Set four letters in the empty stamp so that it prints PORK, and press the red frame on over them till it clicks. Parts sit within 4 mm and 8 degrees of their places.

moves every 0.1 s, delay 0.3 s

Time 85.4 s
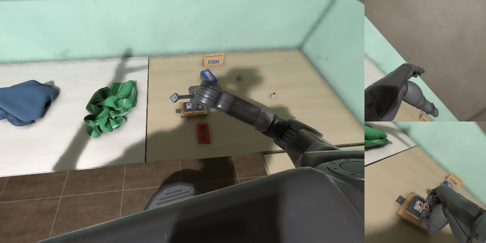C559 R514635357499600502488498599005t518532606i518560608m506544563r490542556l478542551e590603302 L412525315579492561561511422096t515512623i521394624m504394625r487393622l472396602e383600226 E486557

R501499500
Re501497503
Rt499503499i501494497m500501499r500501499
hold
hold
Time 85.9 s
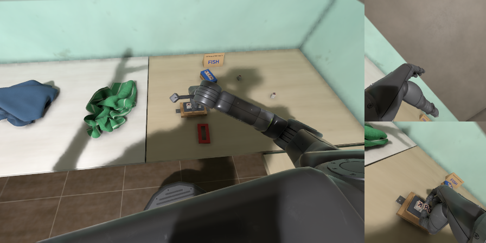C559 R514635357499600502488498599005t518532606i518560608m506544563r490542556l478542551e590603302 L412525315579492561561511422096t515512623i521394624m504394625r487393622l472396602e383600226 E486557

R501503500
R501505500t500502499i501495498
R501505500t500501499i500498499
Rt500499500i500501500
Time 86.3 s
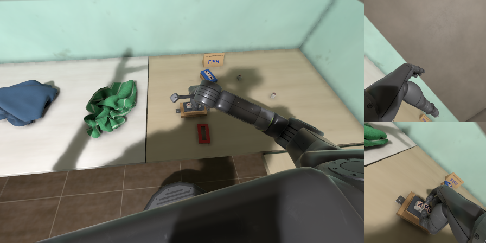C559 R514635357499600502488498599006t517532607i518560608m506545562r490543556l478542551e590602302 L412525315579492561561511422096t515512623i521394624m504394625r487393622l472396602e382599226 E486557

Rt500498500
Rt500497500i500502500
Rt500497500i500503500
Rt499496500i499504500
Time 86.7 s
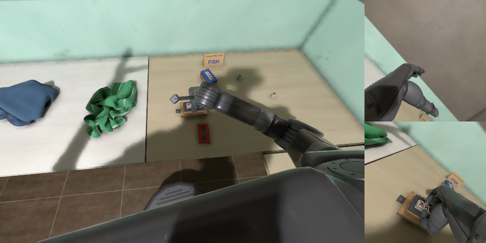C559 R514636357499600502488498599007t518531607i518561608m506545562r490543556l478542551e590603302 L412525315579492561561511422096t515512623i521394624m504394625r487393622l472396602e382599226 E486557

Rt499498500i499504500m500499505r500499502l500500502
Rm500499506r500498506l501498505
Rt500501500i500501499m500500506r500499505l500499503
Rm500500506r500499503l500498505
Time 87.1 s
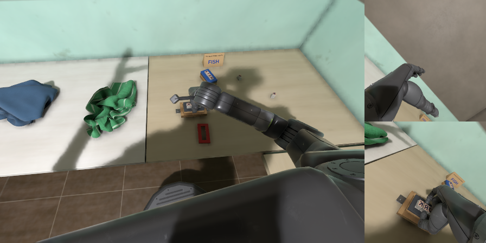C559 R514636357499600502488498599013t517527607i517565608m506545564r490542556l478542552e590603302 L412525315579492561561511422096t515512623i521394624m504394625r487393622l472396602e382599226 E486557

Rm500499505r500498503l500499504
Rm500499504r500498503l501499503
Rr500500502
Rr500500502l501500501
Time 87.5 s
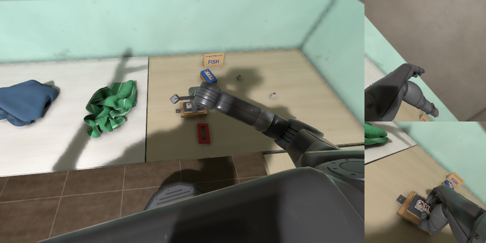C559 R514636357499600502488498599012t517528607i517566607m506544572r490540562l478539558e590603302 L412525315579492561561511422096t515512623i521394624m504394625r487393622l472396602e382599226 E486557

Rl500500501
R501494499r500500502
R501484497500498500500r500501501
R503480495500494500500
R504485492500491500500
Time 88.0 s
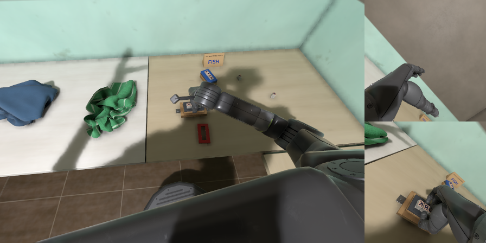C559 R514636357499600502488498599012t517528607i517566607m506543574r490539565l479539560e590603302 L412525315579492561561511422096t515512623i521394624m504394625r487393622l472396602e382599226 E486557

R505492490499487500500
R506496488499483500500
R507497487500480500500
R507499486500480500500
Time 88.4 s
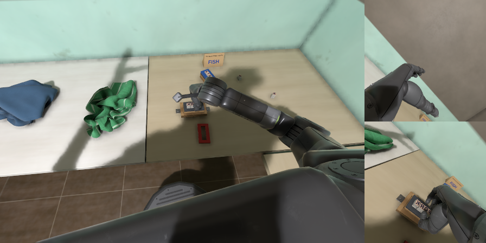C559 R516630354499600502477498597012t517528607i517566607m506543574r490540566l479539560e594599302 L412525315579492561561511422096t515512623i521394624m504394625r487393622l472396602e382599226 E486557

R506500486500480500500
R506499487499480500500
R506499487499480500500t500499500i500501500
R506499487499480500500
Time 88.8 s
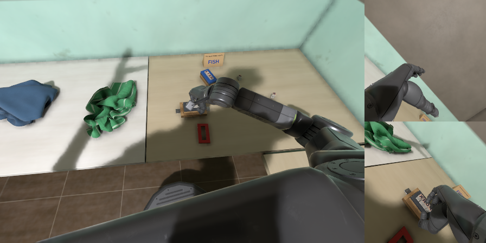C559 R518629348499600502450498587012t517528607i517566607m506543574r490540566l479539560e604594299 L412525315579492561561511422096t515512623i521394624m504394625r487393622l472396602e382599226 E486557

R506500487500480500500t500497500i500503500
R506499488500480500500t500497500
R505499487500480501500t499495500i499504500
R505500488499481500500
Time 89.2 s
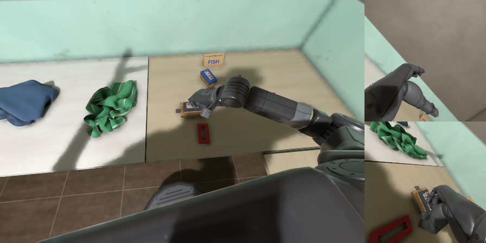C559 R520629343500600501428499569014t517527606i517568608m506543574r490540566l479539560e611588297 L412525315579492561561511422096t515512623i521394624m504394625r487393622l472396602e382599226 E486557

R505500489499482500500t499495500i499504500
R505500490500484500500t500496500i500504500
R504500490500485500500t500496500i499505500
R504500490500485500500t500496501i500504500
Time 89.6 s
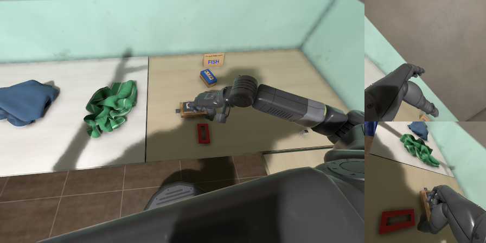C559 R522629338499600500412499547021t516522606i517572608m506543574r490540566l479539560e615582295 L412525315579492561561511422096t515512623i521394624m504394625r487393622l472396602e382599226 E486557

R504499491499485500500t499496502i499504502
R504500491499485500500t499495503i499504503
R504502490500484500500t499496504i499504504
R505505489500484500500t499495506i499504506
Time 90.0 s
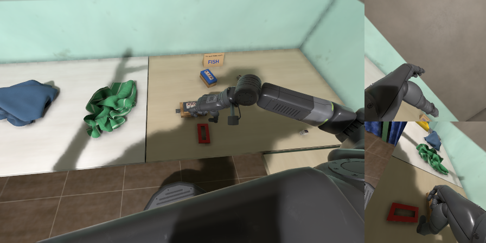C559 R524629334499600500404499527029t516516607i516578608m506543574r490540566l479539560e617579295 L412525315579492561561511422096t515512623i521394624m504394625r487393622l472396602e382599226 E486557

R505509489500486499500t500496505i500504505
R505515490500489499500t500497504
R503515492500493500500i500501501
R502511495500496500500
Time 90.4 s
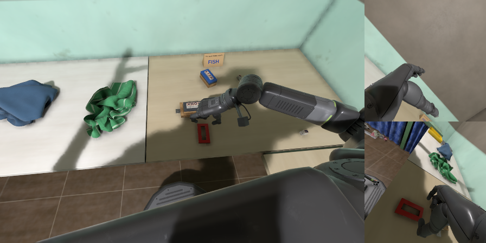C559 R526631329500600500400500506038t515510614i515584615m506543574r490540566l479539560e618578294 L412525315579492561561511422096t515512623i521394624m504394625r487393622l472396602e382599226 E486557

R501505498
hold
hold
hold
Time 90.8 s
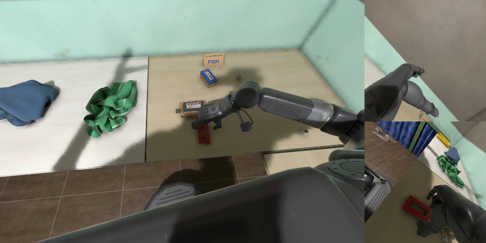C559 R527636327500600500400500498040t515509616i515585616m506543574r490540566l479539560e618579293 L412525315579492561561511422096t515512623i521394624m504394625r487393622l472396602e382599226 E486557

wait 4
R498506500499499500500t500501499i500499500
R496512499
R496515499t500504500i501495500r500500499l500500499
R498514499t500501497i500498497r499500500l501500500
R500513500t500503500i500498500
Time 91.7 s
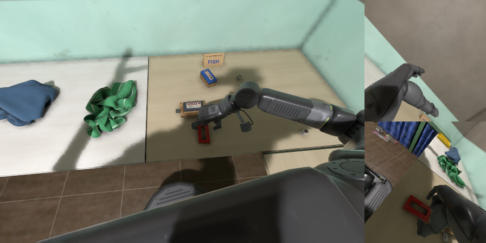C559 R526638327500600499400500498039t515510615i515584616m506543574r490540566l479539560e617581294 L412525315579492561561511422096t515512623i521394624m504394625r487393622l472396602e382599226 E486557

R500512500t500500498i500501498r500500501e500501500
Ri500501499
Rt500499499
hold
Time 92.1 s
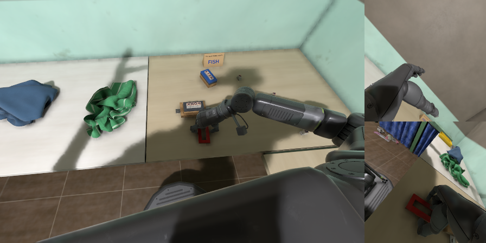C559 R525643326500600499400500498035t515512614i515581615m506543574r490540566l479539560e616583294 L412525315579492561561511422096t515512623i521394624m504394625r487393622l472396602e382599226 E486557

R500502500t500502496i500498496
Rt501505494i501496494
Ri501495495
Rt501504498i501496498
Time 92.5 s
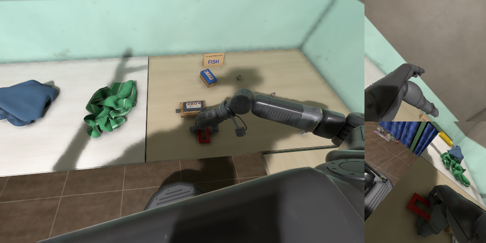C559 R525644327500600499400500498035t515512611i515581612m506543574r490540566l479539560e616583294 L412525315579492561561511422096t515512623i521394624m504394625r487393622l472396602e382599226 E486557

Rt501505500i501495500
Ri501495500
Rt500502499i500498499
Rt500504499i500497499m500500498r500500498l500500498
R500499501m500500497r500500497
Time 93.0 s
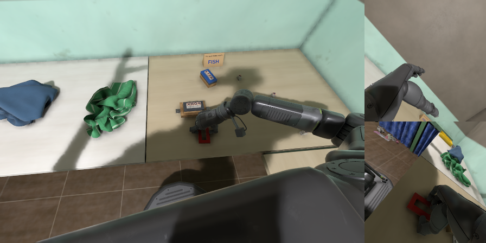C559 R525645326500600499400500498027t516518607i516575608m506543574r490540566l479539560e616583294 L412525315579492561561511422096t515512623i521394624m504394625r487393622l472396602e382599226 E486557

R500491501t500505499i501495499m500500497r500500497l500500497
R500482501m500500497r500500497
R500478500m500500497l500501498
R500480500i500494498r500501498l500501498
R500487500t500506498m500500498r500501498l500501498
Rt501507498i501493498m500501498r500501498l500501498
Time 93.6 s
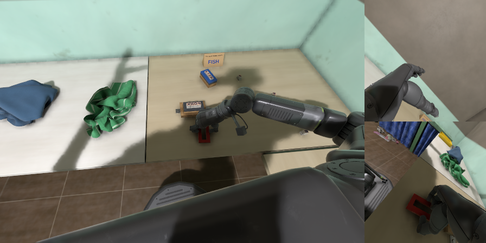C559 R525640327500600499400500498026t516518607i517575608m506544570r490540562l479539556e617581294 L412525315579492561561511422096t515512623i521394624m504394625r487393622l472396602e382599226 E486557

hold
Rt500508498i501491497m500500497r500501498l500501498
hold
Rm500500497r499501497l500501498
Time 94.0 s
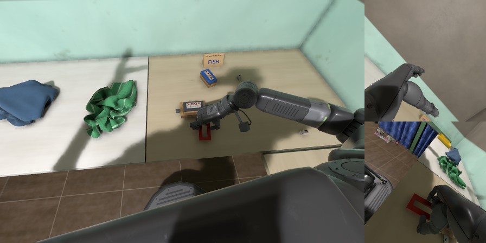C559 R525636326500600499400500498026t517519607i516576608m506544567r490541560l478541554e617580295 L412525315579492561561511422096t515512623i521394624m504394625r487393622l472396602e382599226 E486557

hold
hold
hold
R498489505500505500500
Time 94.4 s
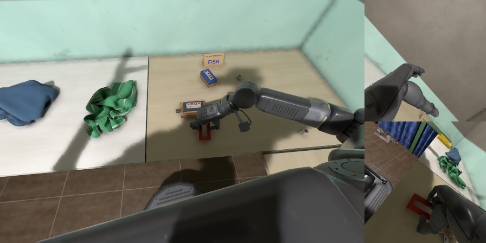C559 R525636326500600499400500498026t517519607i516576608m506544564r490542557l478542552e617580295 L412525315579492561561511422096t515512623i521394624m504394625r487393622l472396602e382599226 E486557

R497479511499511501500
R496479514498516501500
R496487514498518501500
R496493514498519501500
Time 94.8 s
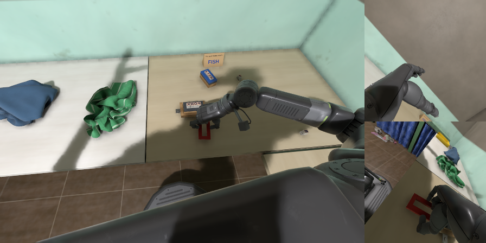C559 R525632328499600499400500505027t517519607i516576608m506544563r490542556l478542551e617579295 L412525315579492561561511422096t515512623i521394624m504394625r487393622l472396602e382599226 E486557

R496497515498520501500
R496499514498520501500
R496499513498520501500
R496498513498520501500
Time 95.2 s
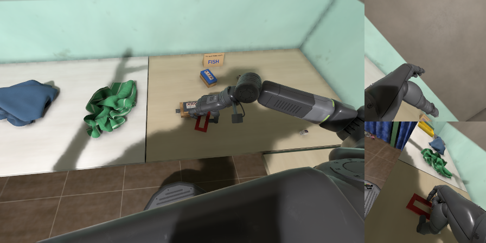C559 R523629334497600496405499531027t517519607i516576608m506544563r490542556l478542551e617579296 L412525315579492561561511422096t515512623i521394624m504394625r487393622l472396602e382599226 E486557

R496498513498521501500
R496499514498521501500
R496499513498520501500
R496498513499520502500
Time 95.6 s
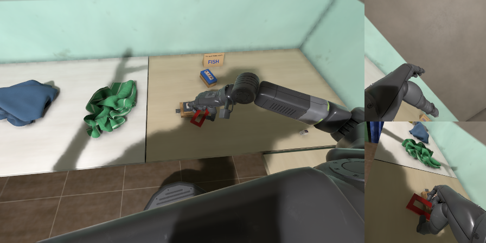C559 R521628340495600494418499557027t517519607i516576608m506544563r490542556l478542551e615582296 L412525315579492561561511422096t515512623i521394624m504394625r487393622l472396602e382599226 E486557

R496498513499520502500
R497499513499520502500
R497499513499520502500
R496499512499520502500
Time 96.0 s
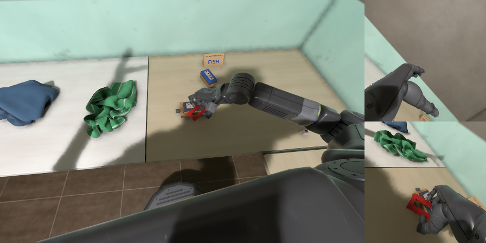C559 R519628345490599494437499578027t517519607i516576608m506544563r490542556l478542551e611586297 L412525315579492561561511422096t515512623i521394624m504394625r487393622l472396602e382599226 E486557

R496498512499520502500
R496498513499520502500
R496498513499519502500
R496499512499516501500
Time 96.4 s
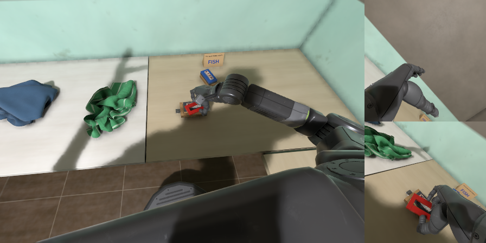C559 R518627350486599496462498592027t517519607i516576608m506544563r490542556l478542551e606592298 L412525315579492561561511422096t515512623i521394624m504394625r487393622l472396602e382599226 E486557

R497500511499513501500
R498505508500508501500
R499510505500504500500e496503500
R499510502e499501500
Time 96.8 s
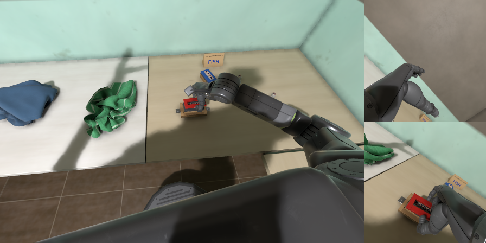C559 R516627355483598498485499599027t517519607i516576608m506544563r490542556l478542551e599597300 L412525315579492561561511422096t515512623i521394624m504394625r487393622l472396602e382599226 E486557

R500506502
hold
hold
Rt499508498i502490497m500501499r500501499
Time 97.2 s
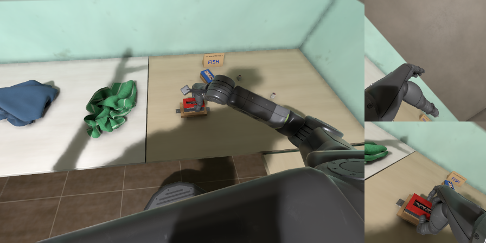C559 R515631357483598499488499599027t517519607i516576608m506544563r490542556l478542551e598598301 L412525315579492561561511422096t515512623i521394624m504394625r487393622l472396602e382600226 E486557

hold
hold
hold
hold
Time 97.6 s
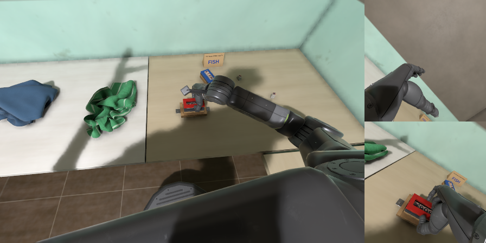C559 R516631357483598499488499599027t516518607i517576608m506545562r490543556l478542551e598598300 L412525315579492561561511422096t515512623i521394624m504394625r487393622l472396602e382600226 E486557

R501501500500500502500
R502503500500499503500
R502505500
R501505500
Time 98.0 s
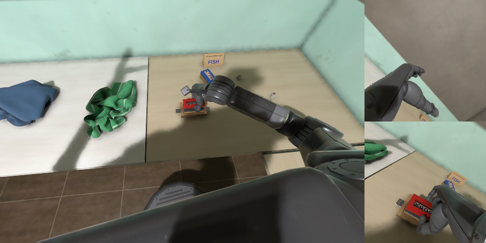C559 R516631357482598499488499599027t516518607i517576608m506545562r490543556l478542551e599598300 L412525315579492561561511422096t515512623i521394624m504394625r487393622l472396602e383600226 E486557

R500504500
hold
hold
R500504500500502497500t500509497
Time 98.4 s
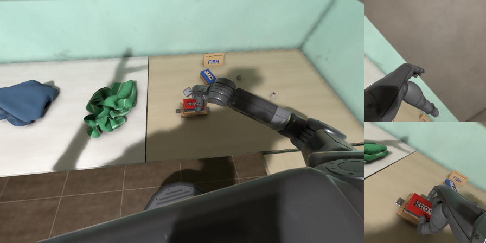C559 R516633357480598499487499599027t516518607i517576608m506545562r490543556l478542551e599598299 L412525315579492561561511422096t515512623i521394624m504394625r487393622l472396602e382599226 E486557

R499507500501504495500t500508498i501492498
R499507500500503496500t500503500i500497500
Rt500499500i500500501
Rt500498501i500501500
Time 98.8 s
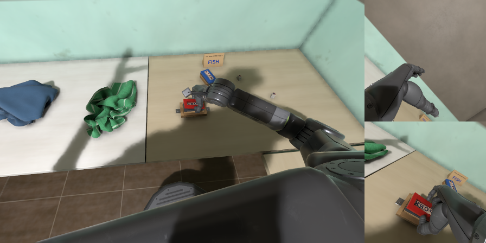C559 R516633357483599500490498599027t516518607i517576607m506545562r490543556l478542551e598599300 L412525315579492561561511422096t515512623i521394624m504394625r487393622l472396602e382600226 E486557

Rt500497501i500502500
Rt500497502i500503501
Rt499494507i499506507m500499502r500499501l500499501
Rt499495506m500499506r500499502
